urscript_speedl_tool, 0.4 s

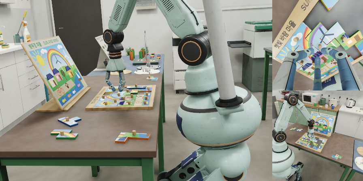R -107 344 1364, 1 100 0, 99 -1 15, 23, tips 0 -20 146, 17 10 147, -17 10 147. Base. Camera 402, -1 26 97, 100 6 0

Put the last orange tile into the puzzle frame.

speedl(in_tool([-0.243, -0.023, -0.003, 0.02, 0.01, -0.73]), a=5)
rq_move(213)
set_thumb([0.000, 0.000, 0.000])
set_index([0.000, 0.000, 0.000])
set_middle([0.000, 0.000, 0.000])
set_base([0.000, 0.000, 0.000])
